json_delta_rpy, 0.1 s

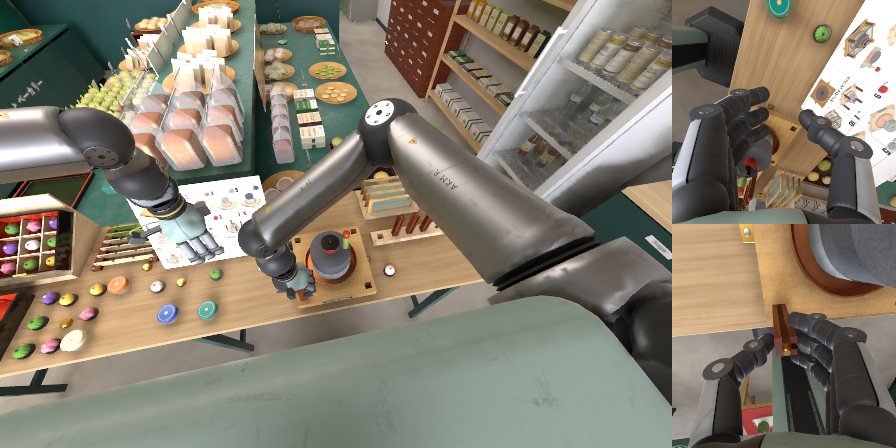R 350 55 138, 1 -9 -100, 1 -100 9, 17, tips 0 -18 145, 23 13 145, 0 17 147, -23 13 145. L 447 252 307, -1 -1 -100, 94 34 -1, 31, tips 0 25 145, 23 -24 146, 0 -24 146, -23 -23 146. Base. Camera 125 -11 804, 54 -11 -83, -19 -98 0

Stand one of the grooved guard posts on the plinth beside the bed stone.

{"right": {"position": {"x": -0.2, "y": -0.2, "z": -0.5}, "grip": 0.02}}
